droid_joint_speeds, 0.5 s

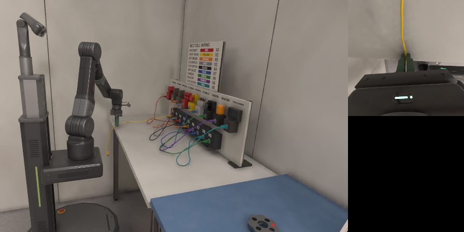R joints -59 24 108 0 48 51, 305 282 836, 0 0 -100, 14 -99 0, 3. Torso joints 346. Base. Camera 71 -1287 1328, 39 89 -25, 92 -38 7

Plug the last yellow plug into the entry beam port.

[0.10, -0.21, -0.22, 0.02, 0.44, -0.24, 1.00, 0.000, 0.000, 0.000, 0.000]
